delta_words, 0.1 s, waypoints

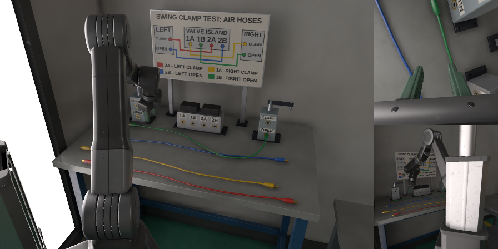R -166 597 1146, -11 91 40, 46 -31 83, 38. Base. Camera 1562, -1 49 87, 100 2 0

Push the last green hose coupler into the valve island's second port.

R left 37 down 6 away 30 tipaway 1 ccw 7 tipright 1 open 4 B500500500
